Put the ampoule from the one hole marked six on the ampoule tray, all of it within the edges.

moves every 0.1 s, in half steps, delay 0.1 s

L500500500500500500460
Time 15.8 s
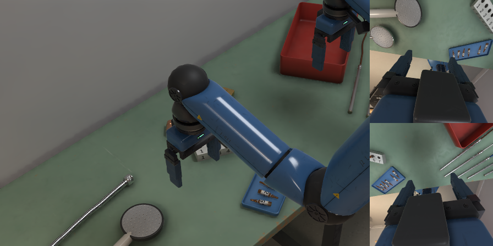C544 R575742552500600500575500566094e628704496 L490742466500600500575500566094e548707417

L505504511502500501460
L513510529502500501460
L521520552503500502500
L528526574505500504460
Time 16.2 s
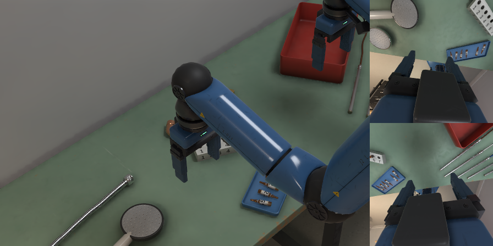C544 R575742552500600500575500566094e628704496 L492744470499600501575500566072e549707418

L534530586506500505465
L537534593507500507500
L538536594508500506500
L537534593508500506500
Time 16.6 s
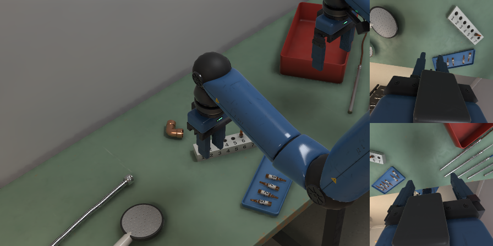C544 R575742552500600500575500566094e628704496 L499751490495600505575501566030e551706424

L537532593508500506500
L537532593508500506500
L535532592508500506500
L533532588506500505500
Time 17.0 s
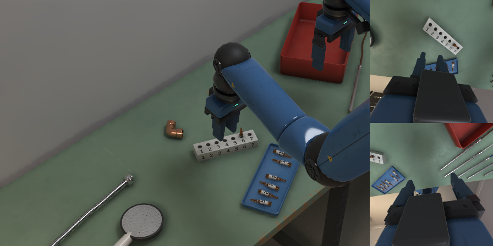C544 R574742552500600500575500566094e628704496 L507759511491599510575500566030e552703433

L527524571505500504500
L519516548
L511508525
R501498498 L503502510
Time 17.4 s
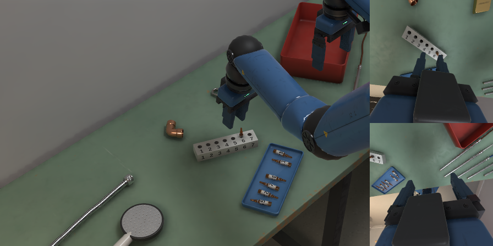C544 R575742552500600500575500566094e628704496 L513764524489599512575500566030e552697444

hold
L500498500502500501500
hold
hold
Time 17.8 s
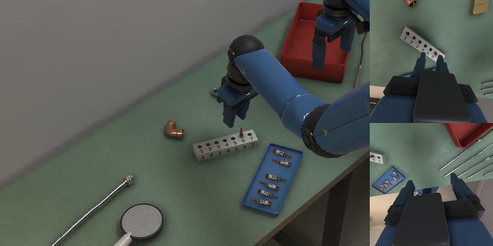C544 R575742552500600500575500566094e628704496 L513764525488598513575500566030e552696445

L502502501
L507510507
L512522514500500500492
L514540515
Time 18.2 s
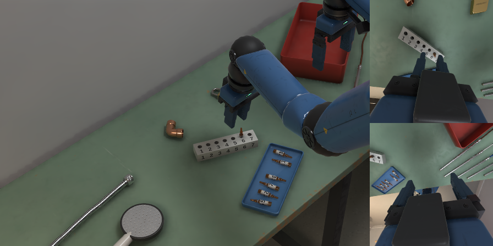C544 R575742552500600500575500566094e628704496 L514766526488598513575500566030e552696446

L512552514
L507548507
L502538501
L500524500
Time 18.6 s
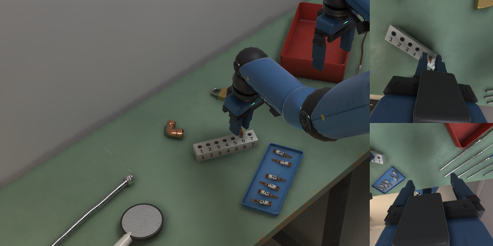C544 R575742552500600500575500566094e628704496 L516777529488599513575501566022e551692451

L500514497
L501506498
hold
hold
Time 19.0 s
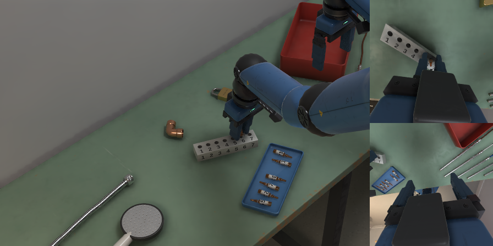C544 R575742552500600500575500566094e628704496 L516780528488598513575500566022e551690452

L500500500500500500486
hold
hold
L500498500
hold
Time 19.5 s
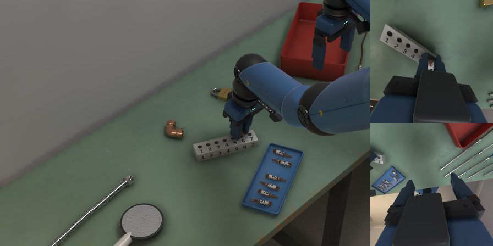C544 R575742552500600500575500566094e628704496 L516780528488598513575500566012e551690453

hold
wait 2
L500492500
L500482500
L500470500
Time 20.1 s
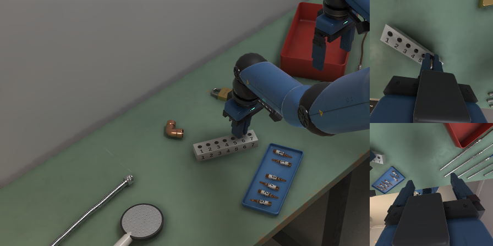C544 R575742552500600500575500566094e628704496 L516779529488598513575500566009e551691452

L502462497
L512462479
L525468461
L540488440
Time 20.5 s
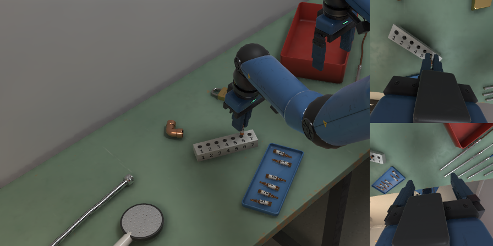C544 R575742552500600500575500566094e628704496 L517771527488598513575500566009e553695447

L551506426
L554512421
L550512427
L538510444
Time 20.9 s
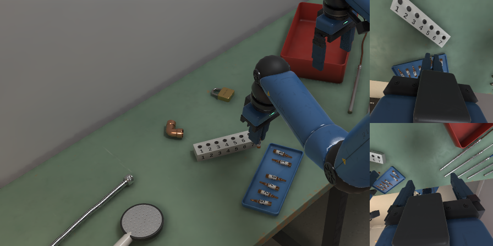C544 R575742552500600500575500566094e628704496 L527771512488598513575500566009e561706429

L523508465
L510504483
L504502495
hold
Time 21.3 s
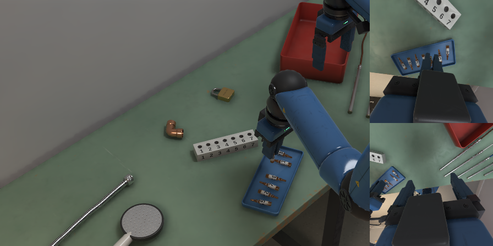C544 R575742552500600500575500566094e628704496 L533772503488598513575500566009e565710420

hold
L512510497
L523522492
L517530493
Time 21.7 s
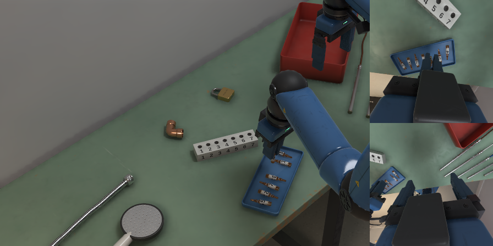C544 R575742552500600500575500566094e628704496 L534773503488598513575500566009e566710420

L507530497
L503522500
L500514500
hold
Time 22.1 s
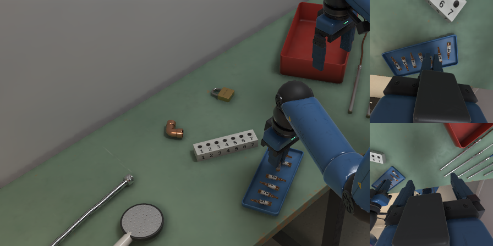C544 R575742552500600500575500566094e628704496 L537779502488598513575500566009e567710419

hold
hold
L501500498500500500536
hold
L500500500
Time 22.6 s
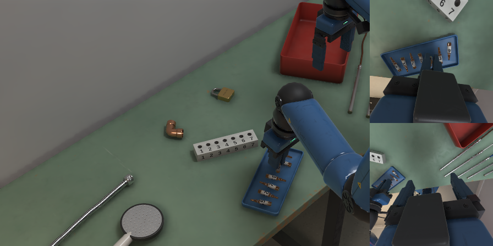C544 R575742552500600500575500566094e628704496 L537780502488598513575500566009e566710419

hold
hold
hold
hold
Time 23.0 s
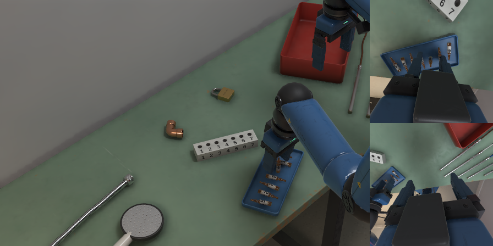C544 R575742552500600500575500566094e628704496 L537780502488598513575500566045e566710419

hold
L500492500
L500476500
L500458500
L501440498
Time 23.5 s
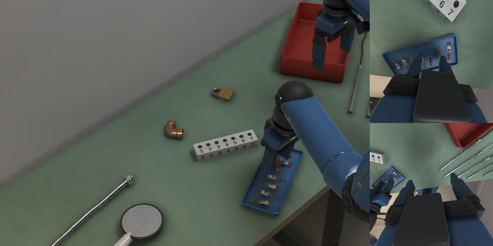C544 R575742552500600500575500566094e628704496 L537778502488598513575500566045e567710419

L501426498
L500422500
L499432502
L499450502
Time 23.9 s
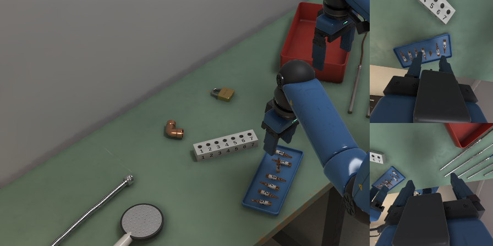C544 R575742552500600500575500566094e628704496 L537762502488598513575500566045e567710418

L500470500
hold
hold
L500500500
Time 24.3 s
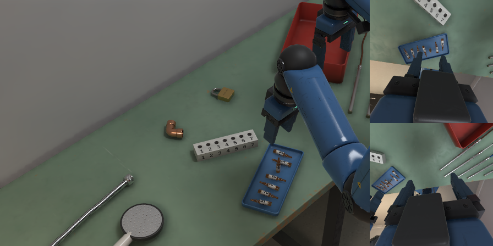C544 R575742552500600500575500566094e628704496 L537755502488598513575500566045e566710419

hold
hold
hold
hold
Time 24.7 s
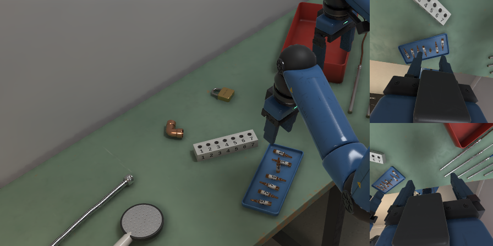C544 R575742552500600500575500566094e628704496 L537755502488598513575500566045e566710419

hold
hold
hold
hold
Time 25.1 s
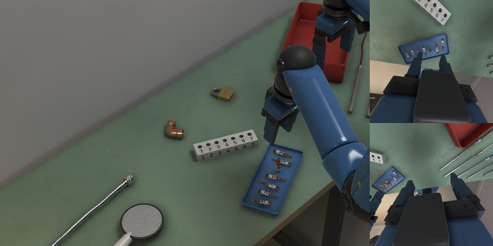C544 R575742552500600500575500566094e628704496 L537755502488598513575500566045e566710419

done
